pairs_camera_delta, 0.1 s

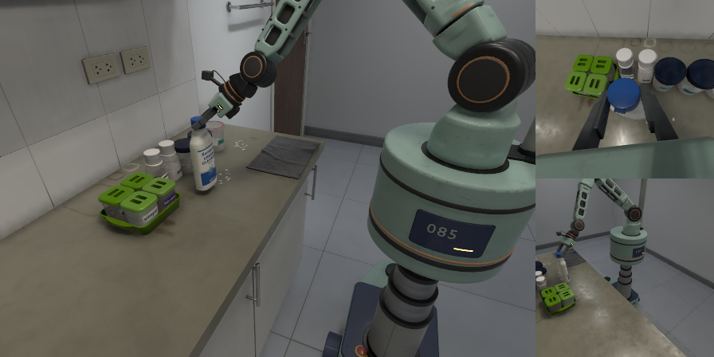R -198 -147 862, -76 53 37, 6 -52 85, 39. Camera 537, 0 -85 -52

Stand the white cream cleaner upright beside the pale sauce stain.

position x=+1 y=+9 z=+6 rotation rx=+0.0 ry=-0.1 rz=+0.1 grip=-10
